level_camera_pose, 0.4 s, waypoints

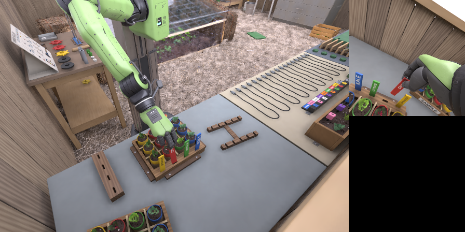R -22 478 366, 21 97 -8, 52 -18 -83, 0, tips 15 39 124, 24 55 125, 6 54 126, -10 42 56. Base. Camera 1485, -1 69 72, 100 2 0
R494619341521597492552482417000t500500500i500500500m500500500r500500500 B500500500

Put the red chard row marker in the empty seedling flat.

R497626345513599501558493419000t501512496i499495498m500494497r500500501
